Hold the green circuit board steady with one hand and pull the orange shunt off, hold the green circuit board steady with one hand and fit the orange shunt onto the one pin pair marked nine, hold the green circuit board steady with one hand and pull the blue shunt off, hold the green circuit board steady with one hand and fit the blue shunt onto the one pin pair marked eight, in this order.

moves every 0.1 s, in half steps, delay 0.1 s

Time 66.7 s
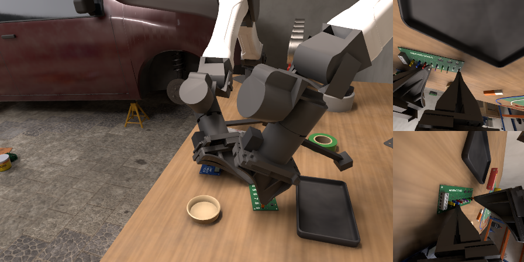C530 R525592359523557421539420454000 L525592344458591502497501400000

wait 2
L530532503505500485500
L511510498502500496510
L509506498500500497509
L509506498
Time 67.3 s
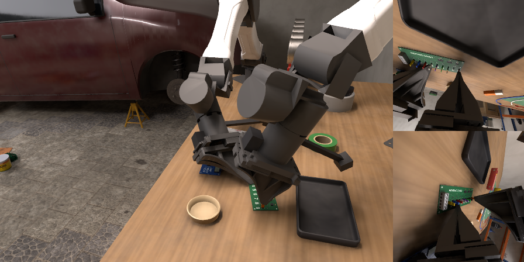C530 R525592359523557421539420454000 L524591344457590503497502400003

hold
R506636573547506501500 L509504498
R504608555537506499500 L504496499499500499500
R504574537524504500500 L503486500
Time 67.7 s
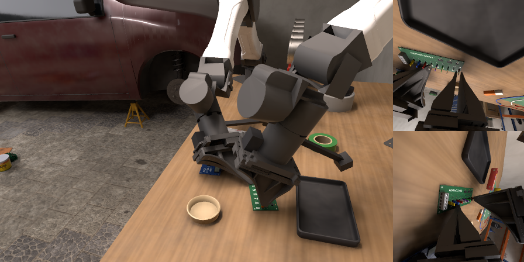C530 R525592359523557421539420454000 L524591344457590503496502400009

R503536519511502501500 L500476503499500501500
R501504504501500501500 L495468507496500504500
